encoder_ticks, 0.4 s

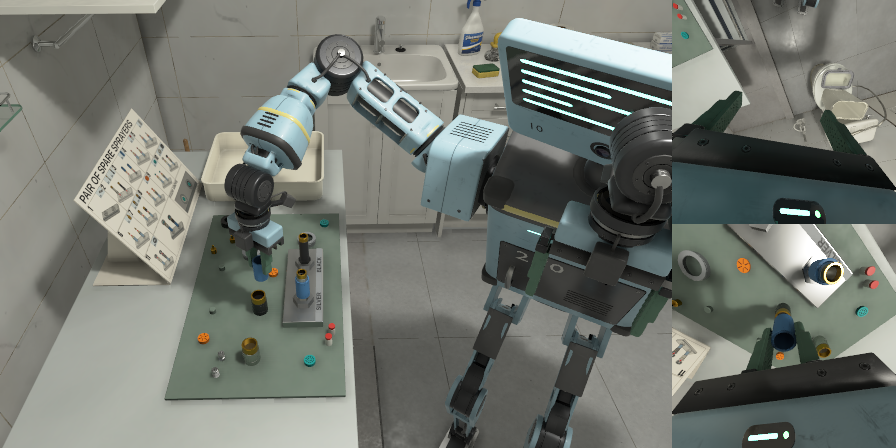R joints 31 123 -30 108 118 -60 5, 354 -566 149, 0 0 -100, 8 100 0, 30. L joints 150 10 -75 76 119 -115 76, 432 23 449, 0 0 -100, 0 100 0, 110. Torso joints 398. Base. Camera 931 -20 912, -65 -40 -64, -52 85 0
2404,3447,1712,3273,3393,1369,2102,30,3753,2162,1191,2908,3400,738,2918,110,398,0,0,2048

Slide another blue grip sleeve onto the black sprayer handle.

2635,3583,1486,3421,3424,1379,2020,26,3754,2161,1191,2909,3400,738,2918,110,398,0,0,2048
